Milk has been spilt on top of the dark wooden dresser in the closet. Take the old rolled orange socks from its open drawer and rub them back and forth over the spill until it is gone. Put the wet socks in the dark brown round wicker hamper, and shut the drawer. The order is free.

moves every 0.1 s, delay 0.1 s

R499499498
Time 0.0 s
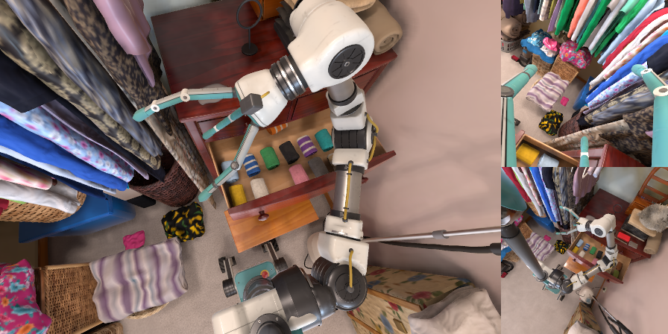C569 R468592293419552472462491592175t500404700i583548700m417548700e569632322

B497503504
B490510513
B480519525
B470528537
B462535547
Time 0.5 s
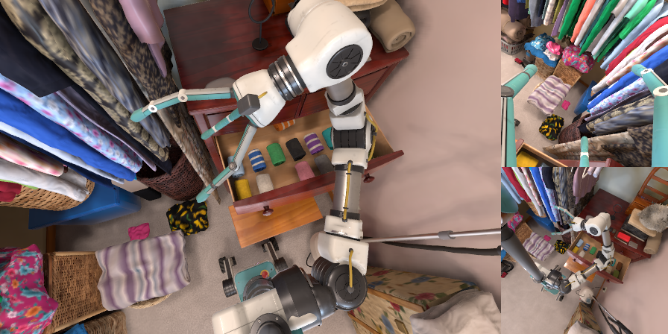C570 R466592292419551472462491592175t500404700i583548700m417548700e568631322

B457539553
B455540556
B455538555
B458535552
R506500501 B464531546
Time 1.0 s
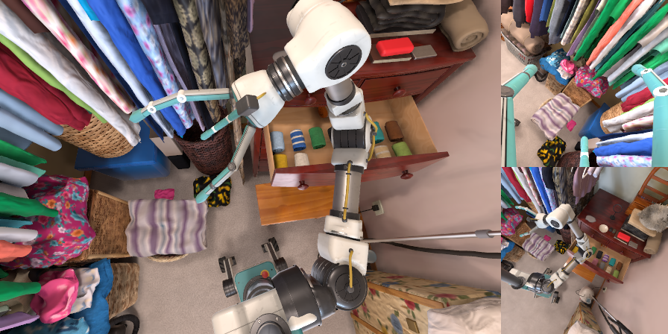C569 R468592292420552472462491592175t500404700i583548700m417548700e573631324

B471525536
B480518525
B491509512
hold
hold
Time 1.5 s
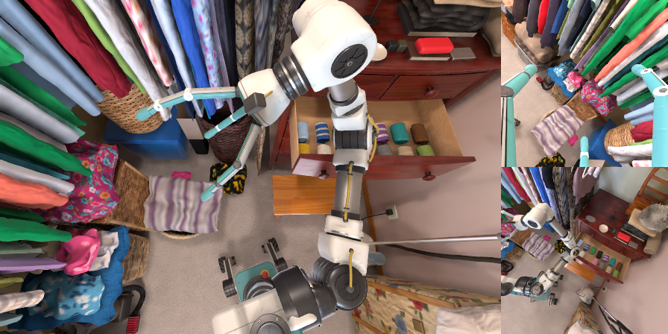C569 R470592294419552472462491592175t500404700i583548700m417548700e572632324

hold
hold
hold
hold
hold
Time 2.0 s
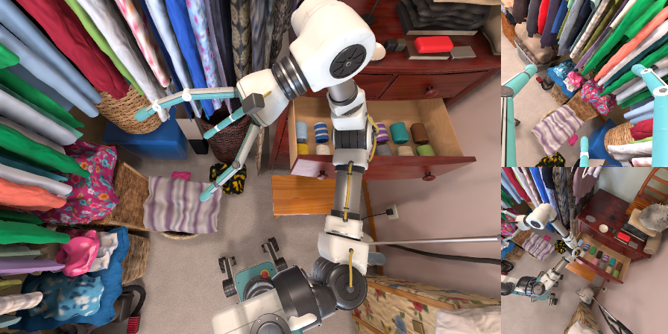C569 R468592293419552472462491592175t500404700i583548700m417548700e569632322

hold
hold
R504502500501502499500t500501500i499500500m501500500
R509505503501506499500t500507500i494497500m506497500
R519509508502511498500t500512500i490494500m510494500
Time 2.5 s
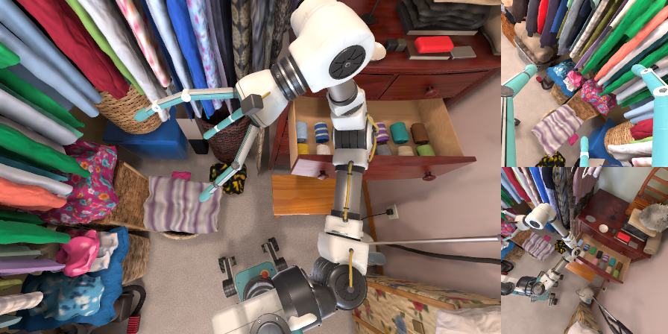C569 R469593293419552473463491592175t500405700i582548700m418548700e569632322

R528513512503516496500t500511500i490494500m510494500
R535517516504519495500t500511500i491494500m509494500
R539519518504522494500t500511500i491494500m509494500
R541521519504523493500t500511500i491495500m509495500
R541521520504524493500t500511500i490495500m510495500
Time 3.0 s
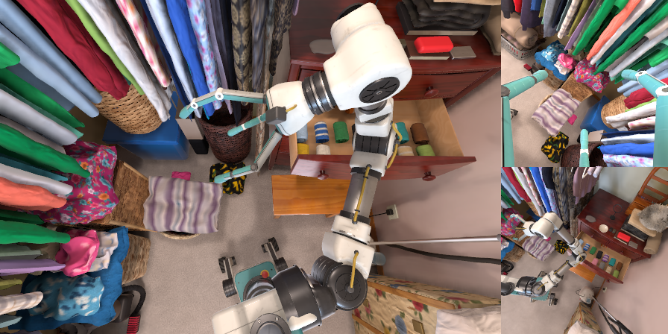C569 R481599301418557495486488598139t500424700i566538700m434538700e583632319

R541521520503524492500t500511500i490495500m510495500
R540521520502524492500t500511500i490495500m510495500
R540521520501524492500t500511500i490494500m510494500
R540521521501524492500t500511500i490494500m510494500
R540521522501524492500t500511500i490494500m510494500
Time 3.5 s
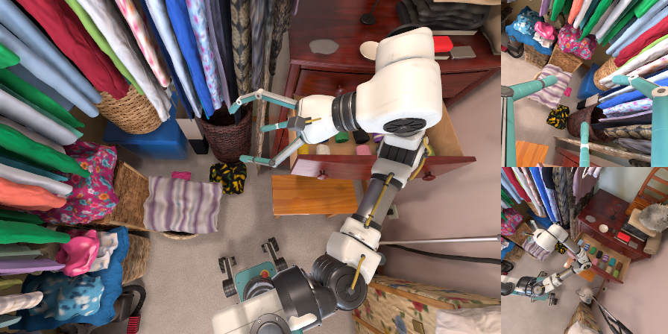C569 R498609312428565524518485597104t500442700i551530700m449530700e600632311

R540521522500524492500t500504500i495497500m505497500e532502478
R541523522499524492500t500516498i480488497m520488497
R544524522499523492500t500502500i498499500m502499500
R548526523499523492500t500511498i488493498m512493498
R551529524499522493500t500493501i509505501m491505501
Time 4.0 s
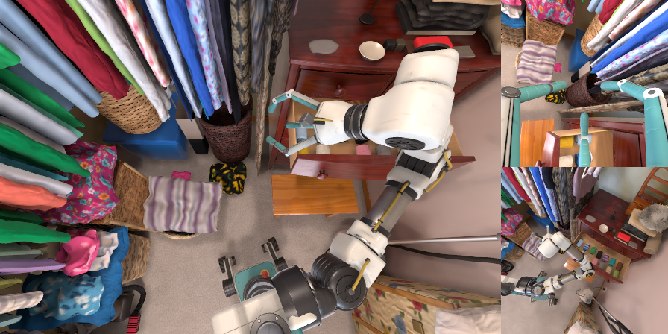C569 R517619324447572544547482586071t500456699i536521699m464521699e611633303

R555531524498521494500
R557532523498519494500t500493501
R558532521499517495500
R558533520499514495500
R558534518500512496500
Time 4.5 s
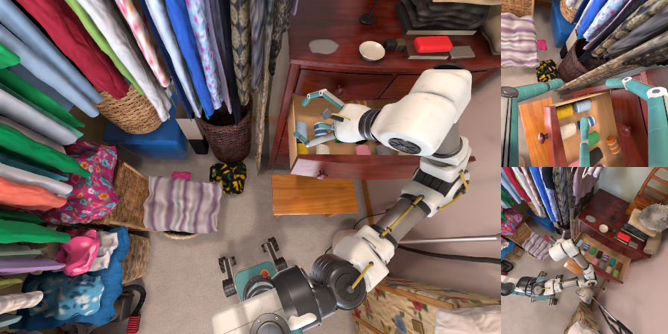C569 R541633335466577555567479571084t500452700i542524699m458524699e625639291

R559534517500511496500
R559534516500510497500
R560534516500509497500
R560534516500509497500e527508434
R560534517500509497500e521505438
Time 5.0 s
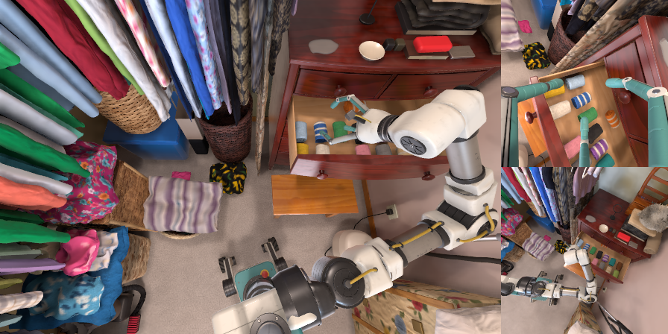C569 R566647343478578558576476560084t500452700i542524699m458524699e640646268

R559534517500509497500e516504444
R560535517500509497500e512503449
R560534516500509497500e509502455
R560535517500509497500e506501462
R560535517500509497500e504501468
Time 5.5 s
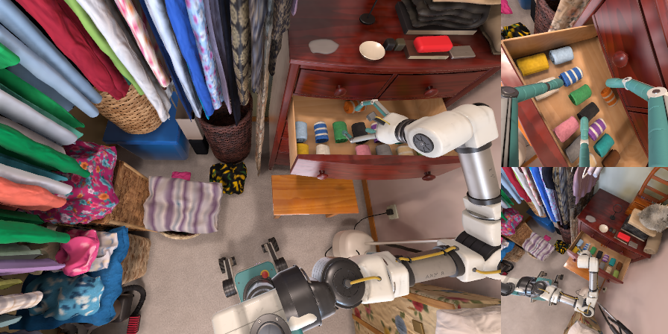C569 R589660350488579560581474552084t500452700i542524699m458524699e646647246

R559536516500509497500
R556539515499508497500
R550543514498507497500
R537551511496505498500
R523557507495504498500e500500498
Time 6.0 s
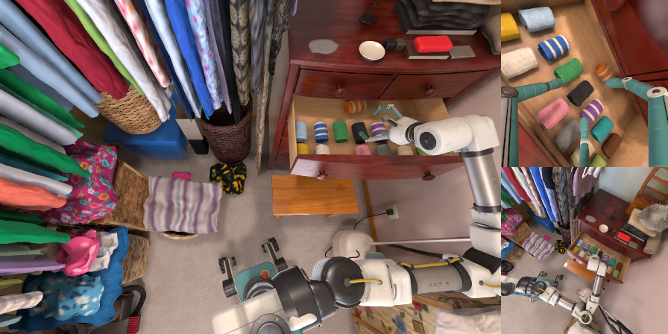C569 R615678358498581559586471542084t500452700i542524699m458524699e647647236

R510560503494502499500e500502502
R503558500494501499500e500502504
R500548494495500500500e500501500
R499535487496500500500
R499519478
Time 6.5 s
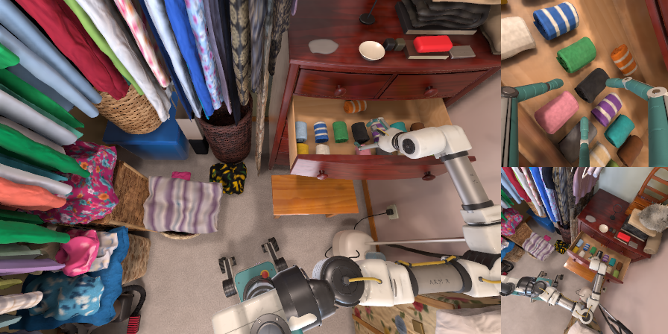C569 R619701358500585553587474542084t500452700i542524699m458524699e647647235

R499508472
R499502470
R499500472
R499499480
hold
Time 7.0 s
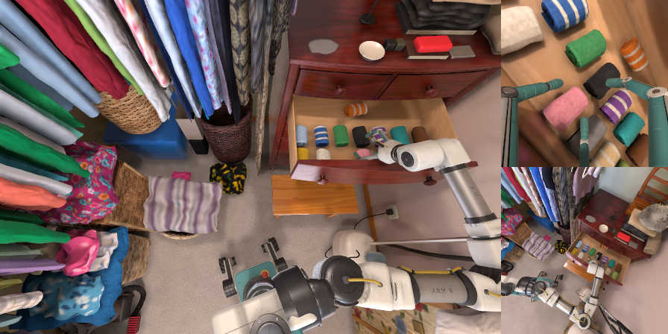C569 R619705348501586551587474542084t500452700i542524699m458524699e647646227

hold
hold
hold
hold
hold
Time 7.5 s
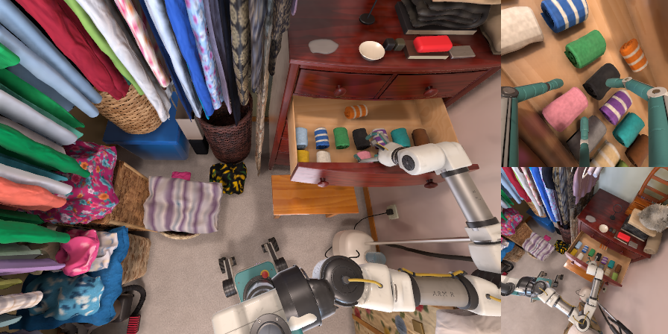C569 R619705346500586551587474543084t500452700i542524699m458524699e647646224

R498497499
R498497498
hold
hold
hold
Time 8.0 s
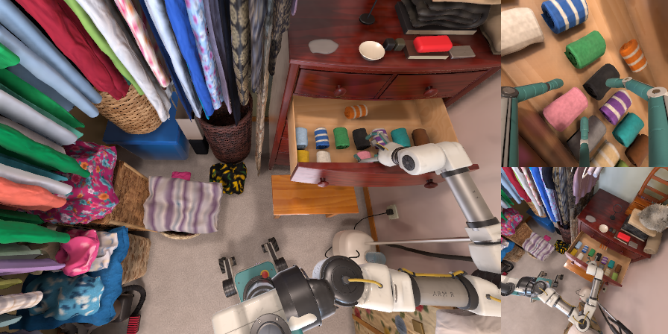C569 R619705346500586551587474543084t500452700i542524699m458524699e647646224

R501498505502499500500
R503498514505498499500e501506505
R506497528510497498500e501509509
R509495540515495497500e501510512
R511495551518494497500e501510516
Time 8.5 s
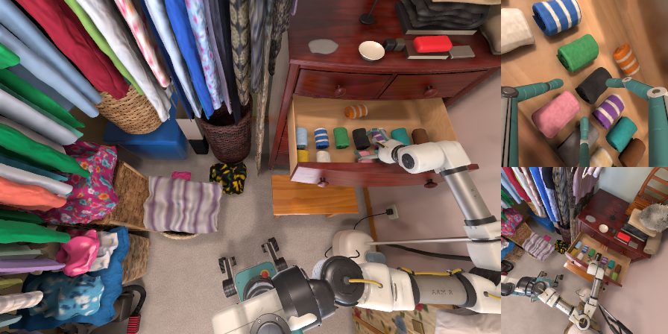C569 R620704353500582557585471543084t500452700i542524699m458524699e647647225

R512495557521493496500e501510519
R509501556521492495500e500510522
R505507552521491493500e500509521
R499513544519491492500
R496516537516492492500
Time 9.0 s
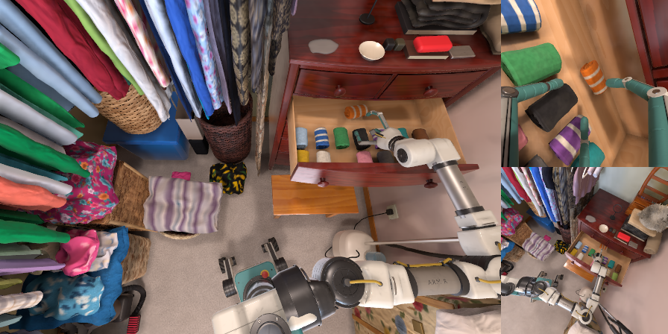C569 R624703374497566575579456542084t500452700i542524699m458524699e647651233

R496517529510494493500
R497516525
R500515523497499498500
R502515523492501501500
R503515524487502502500
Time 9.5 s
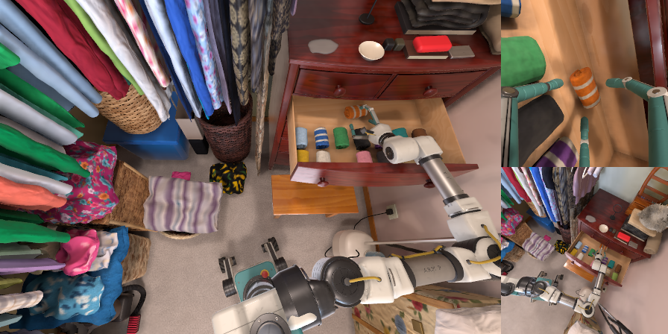C569 R623711389496557582572445542084t500452700i542524699m458524699e647652242

R504515525486502503500
R504515525485503503500
R504515524486503502500
R503513520488503502500
R502510515490502501500
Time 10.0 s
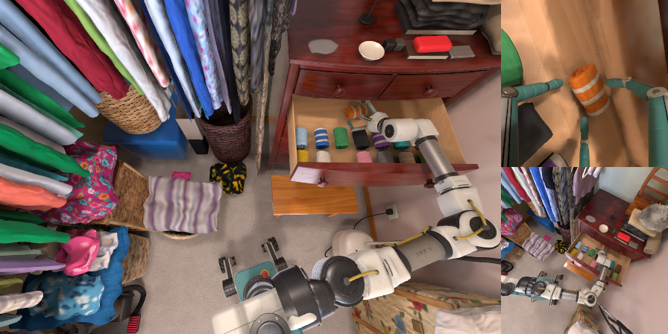C569 R625718398496571570575456549084t500452700i542524699m458524699e643652259

R501505508
hold
hold
hold
hold
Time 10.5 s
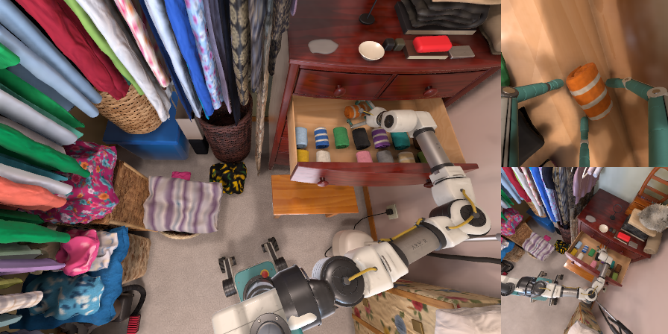C569 R626721402496577564576461552083t500453699i542524699m458524699e640653267

R499500500t500505500i495497500m505497500
R499501502500500500500t500511500i490494500m510494500
R499501503t500512500i490494500m510494500
R498499503t500512500i490494500m510494500
R497498502500500500500t500512500i490494500m510494500
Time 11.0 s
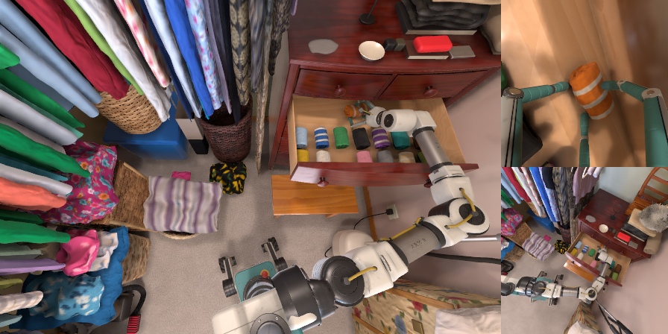C569 R626721402496577563576462552062t500463699i533519700m467519699e640653267

R497498502t500512500i489494500m511494500
R498499503499500500500t500512500i489494500m511494500
R498499503t500505500i489494500m511494500
R499499503t500506500i494496500m505498500
R499499503500500501500i493496499m506497500
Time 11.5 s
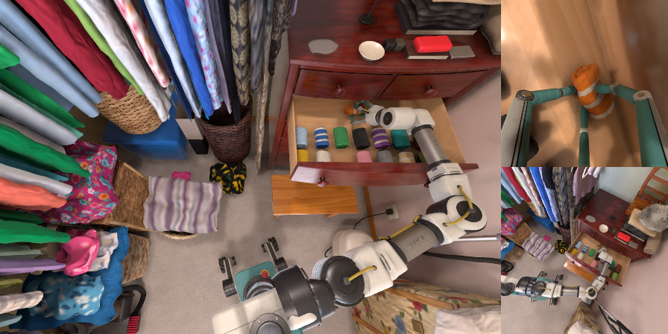C569 R625722404496578563576462552036t500477700i523513701m479511700e639653269

Rt500508498i489494496m510495497
Rt500519493i474484490m525486490
Rt500528489i464478483m535481483
Rt500520493i471483488m526486489
Rt500513496i477486490m518493493
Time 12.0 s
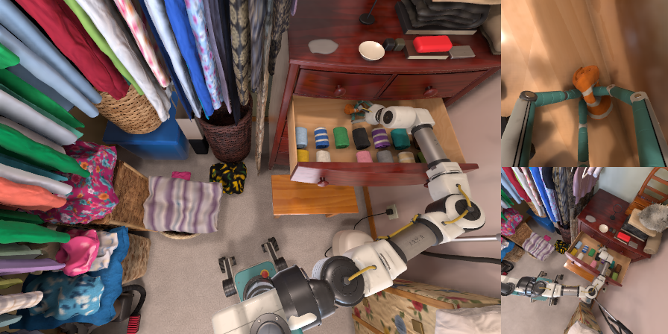C569 R625722405495578563577463552016t500487697i516510699m489503697e638653270

Rt500506499i483487494m508501499
Rt500503500i488488496m504504501
Rt500501501i492490497m501506502
Rt500501501i493490498m500506502
Rt500501501i493491498m499507502
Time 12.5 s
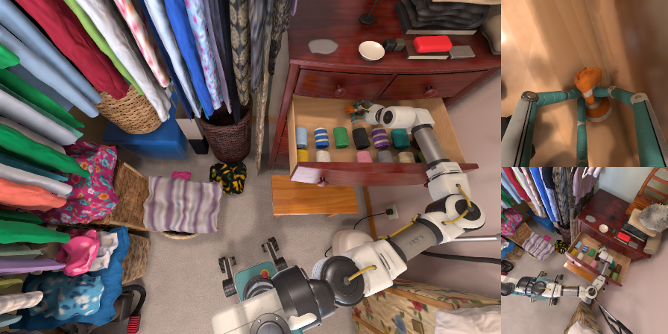C569 R625722405495578563577463552015t500487698i516514700m492499696e638653270

Rt500501500i494492498
Ri493493497m500505501
Ri493493498m501505501
Rt500501500i493494498m501505501
Ri494494498m501504501
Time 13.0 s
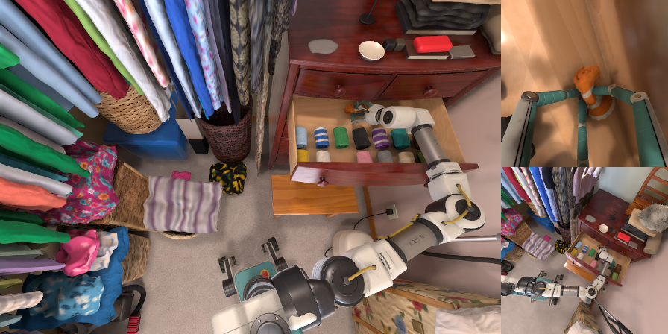C569 R625722405495578563577463552020t500485699i519513701m488503698e638653270

hold
Rt500504499i490492497m505501499
Rt500509497i483488494m511498496
Rt500515495i476484491m517494494
Rt500515495i475484490m517494494
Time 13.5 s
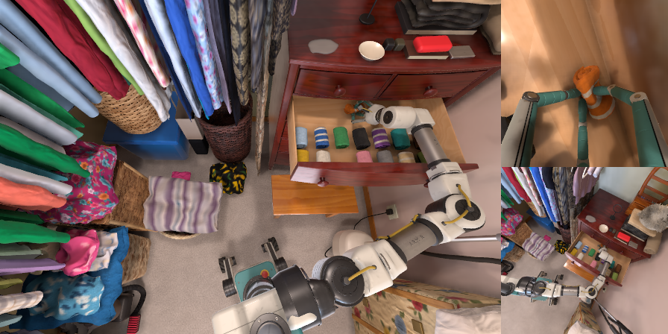C569 R625722405495578563577463552015t500488699i518512701m492501697e638653270

R498498497
R498496494503501500500i477483490
R497493488506502500500t500512495i478482490m513498495
R496489481511504501500
R495484475514505502500
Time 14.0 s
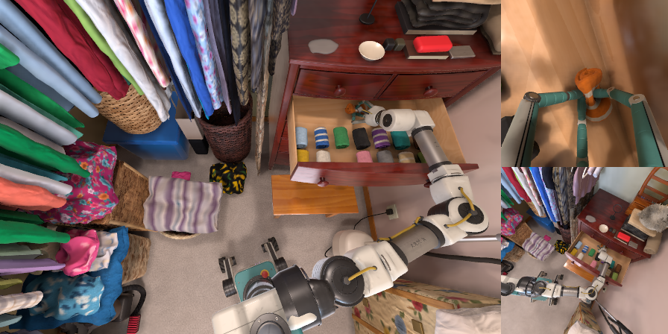C569 R625721403496575566577461550010t500491698i513514701m495498696e639653268

R495477469513504502500t500512496e514498458
R496471464510503503500e513501454
R498465460508502503500e511500453
R500461458506502503500e509500453
R500459456504502503500
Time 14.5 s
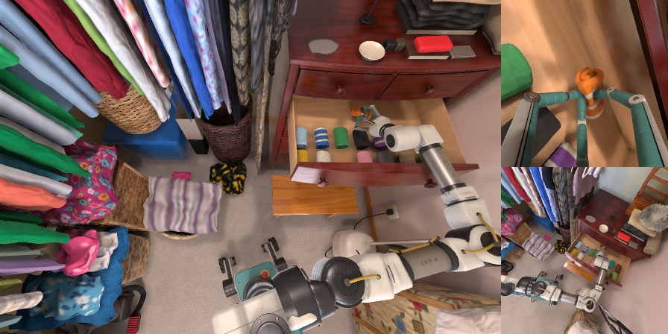C569 R624709391498564577581456539010t500490698i512514700m495497696e645652250

R500455456502502503500
R500449458498502503500
R500443460494502502500e501498476
R498437462492502502500e500498487
R493435467492501502500e500498496
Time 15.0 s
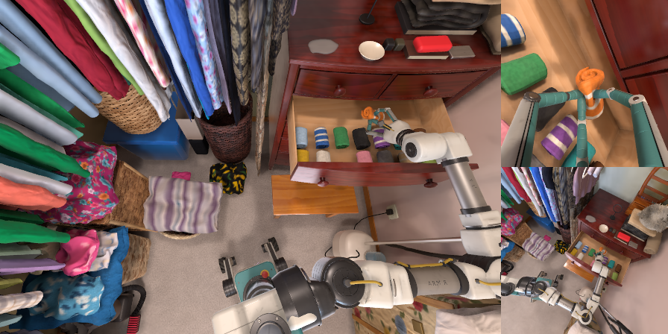C569 R625690374498565576584460536010t500490698i512514700m495497696e647651233

R484434476493500502500e500496509
R475434487e499495524
R466436497497499501500e498494535
R461438504499498501500e496496544
R458439507
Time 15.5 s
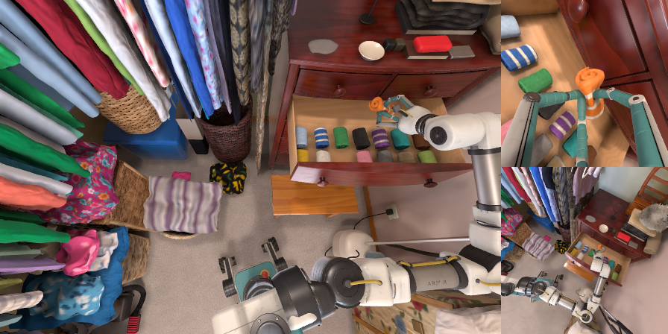C569 R617664368496570571585464539010t500490698i512514700m495497696e647649237

R457439508501497500500
R456440508501497500500
R456440508501497500500
R456440509501498500500
R456442512501497500500
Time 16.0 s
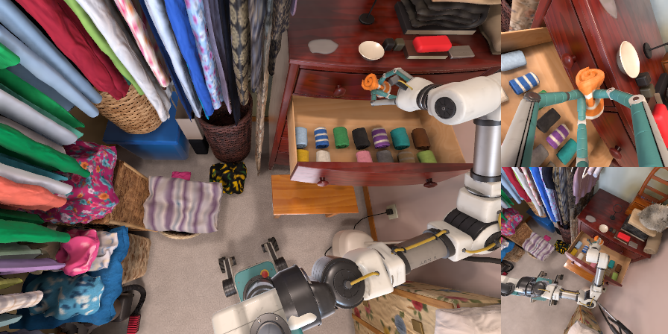C569 R599640371493570571583465543010t500490698i512514700m495497696e642647260

R455449520501496501500
R455459531502495501500
R456474543502494501500
R459488551502494500500
R463500554502495500500e472494533
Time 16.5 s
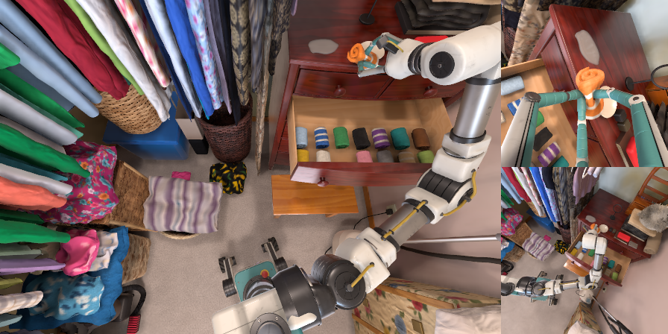C569 R581623383487569572581465548010t500490698i512514700m495497696e628642287

R469506550502496500500
R477507540
R485505526
R492503514
hold
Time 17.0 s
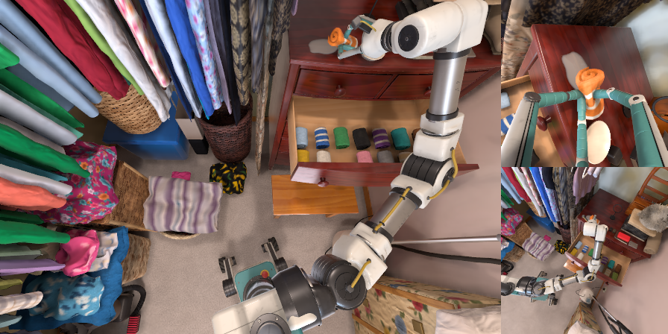C569 R571625400484568572579465551010t500490698i512514700m495497696e618640298

hold
hold
hold
R499498498
hold
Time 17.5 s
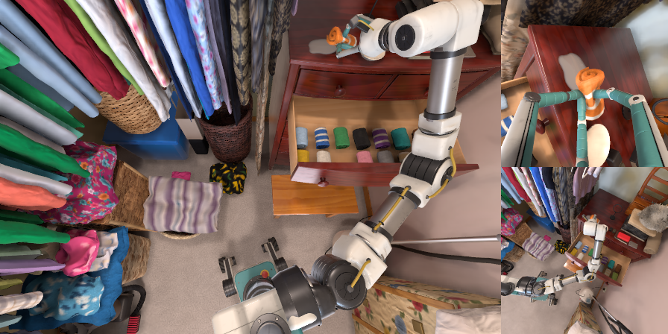C569 R571625402484568572579464551010t500490698i512514700m495497696e618640298

hold
R499498497
hold
R499498497
hold
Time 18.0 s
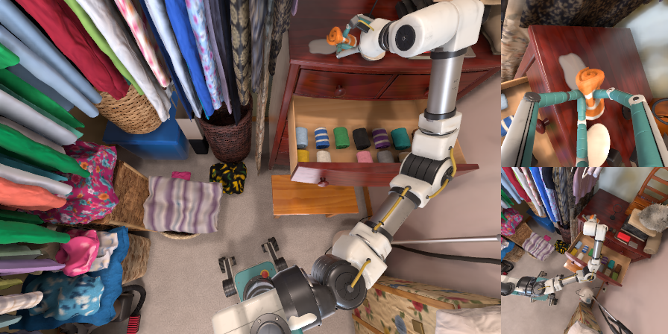C569 R570625401484568572579464551010t500490698i512514700m495497696e618640298

hold
R500507498
R500515497
R501520497
R499519498501500501500
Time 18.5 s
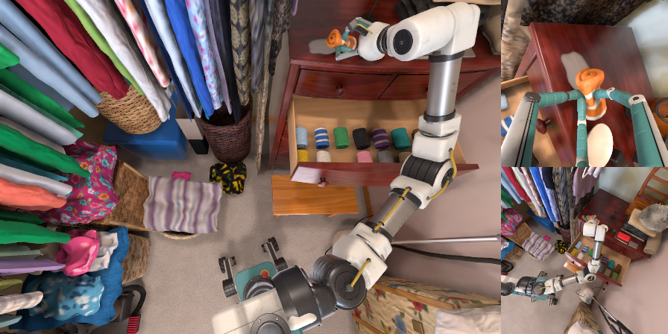C569 R571627401484567572579464550010t500490698i512514700m495497696e619641298

R486513499
R471507499
R452502500
R440501501
R439500501
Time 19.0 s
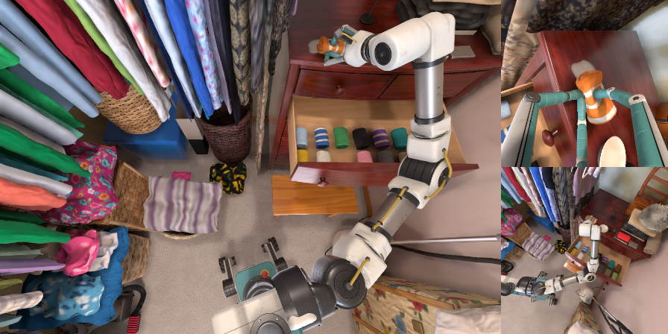C569 R561632401484567573579465550010t500491698i513514700m495497696e618643298

R449500501
R479499501
R510499502
R540499504
R558499505
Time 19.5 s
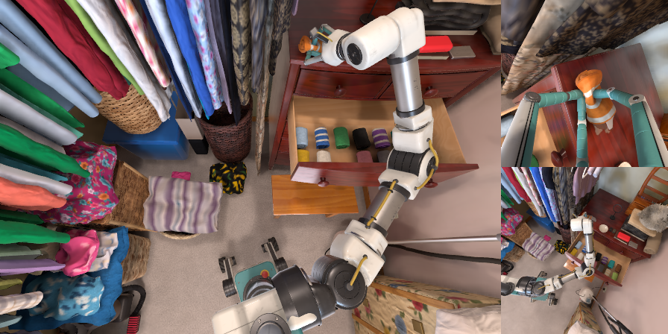C569 R550632402484567573579464550010t500491698i513514700m495497696e611642305

R562500505m513498496
R553500505
R523500505
R491500505
R462500506
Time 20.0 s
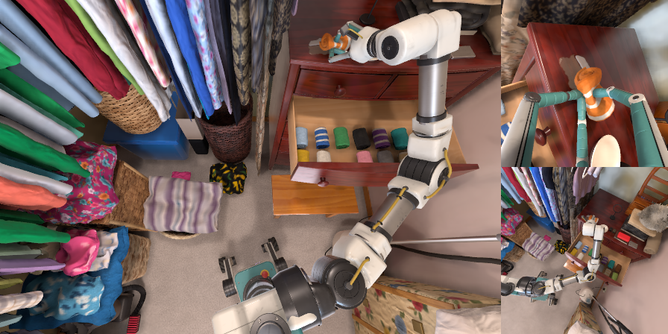C569 R567632405483567573579465551010t500490698i514513700m495497696e618644299

R445500507
R441500506
R449499506
R479499505
R511499504500500500500
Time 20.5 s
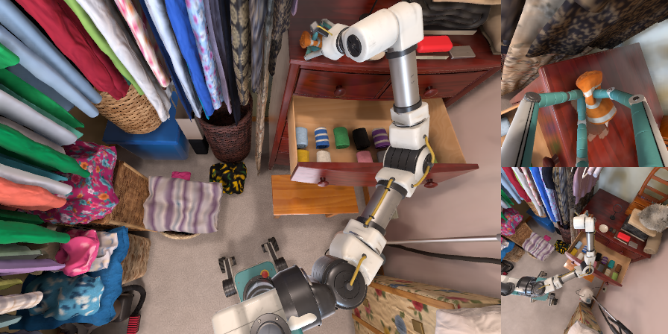C569 R548632408484567573579465550010t500491698i513514700m495497696e609642307

R541499505
R558499506
R561500506
R552501505
R523500505
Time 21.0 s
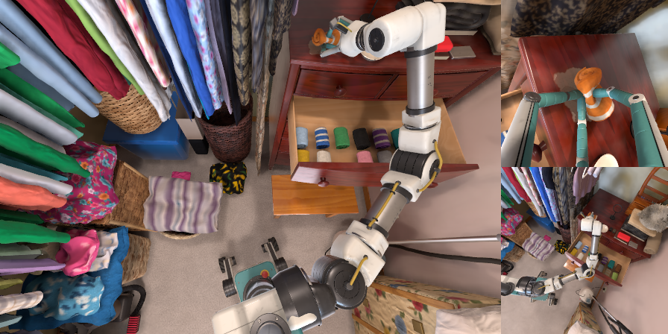C569 R564632411484567573579465550010t500490698i514513700m495497696e613642303

R491500505
R461500506
R444500507
R440499506
R449499506
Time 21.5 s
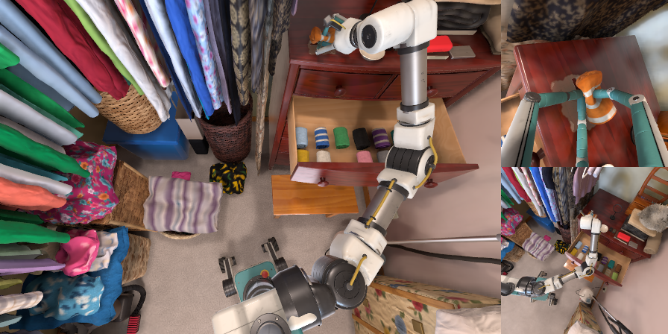C569 R556632413484567573579465550010t500491698i513514700m495497696e610642306

R479499504
R511499502
R541499501
R557500501
R560501501
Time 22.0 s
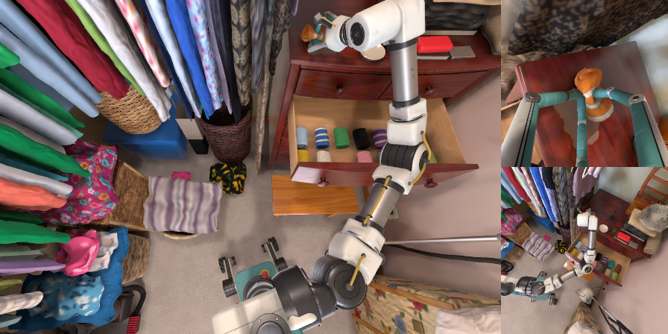C569 R553632415484567573579464550010t500490698i513513700m495497696e607641308

R554499501
R536490499
R519480496
R504466488
R496456481
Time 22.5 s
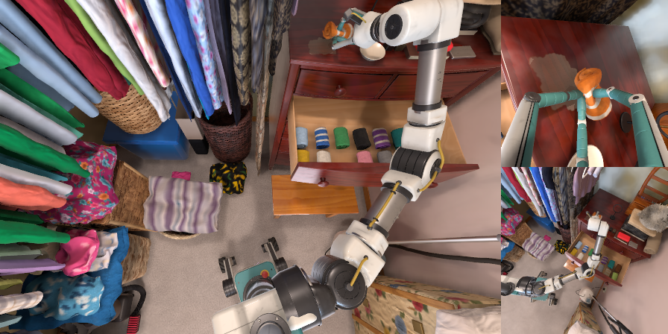C569 R571630415484567572579465550010t500490698i513513700m495497696e612641303

R493459478
R492469480
R494482486
R496491492
hold
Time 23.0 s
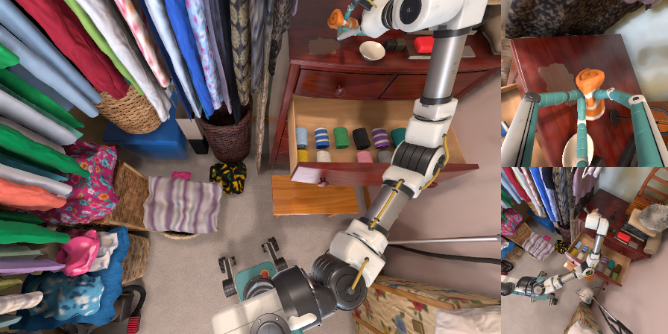C569 R569617409484567572579465550010t500490698i512514700m495497696e610635304

hold
hold
hold
hold
R499499499
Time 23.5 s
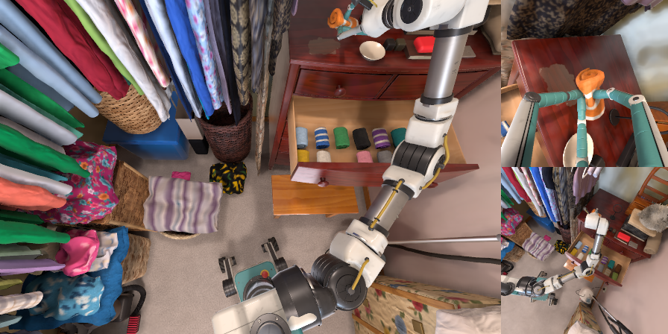C569 R569616408484567572579465550010t500490698i512514700m495497696e609634304

hold
hold
R494500493500501500500
R488500485499502499500
R477501473499504499500
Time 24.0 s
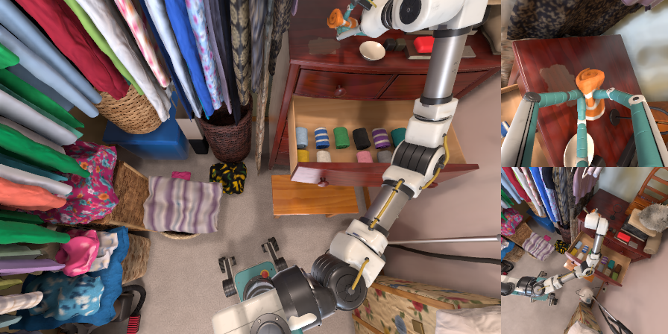C569 R568616407484567572579465550010t500490698i512514700m495497696e609634304

R467501462498506499500
R459502452497507499500
R454502447497508499500
R452503444496508499500e494488502
R451503443496508499500e493478500
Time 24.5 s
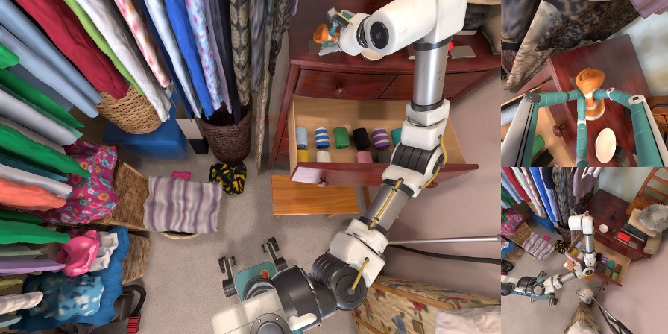C569 R556617393491569572582465544010t500490698i512514700m495497696e609634305

R451503443496508499500
R451503443496508499500e490466495
R450506444496508499500e489461493
R450510446497508500500e488459491
R450519451498507500500e486463492
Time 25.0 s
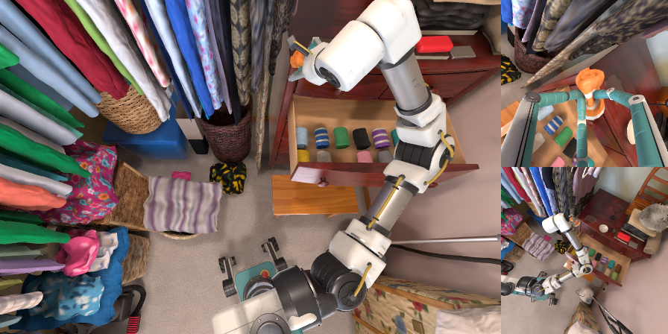C569 R535620369501572569587465535010t500490698i512514700m495497696e604622304

R450530459499505500500e486467492
R453541469501503500500e488473493
R456550478503500500500e489483497
R461558488504498500500e489497505
R465563496505497500500e488510513
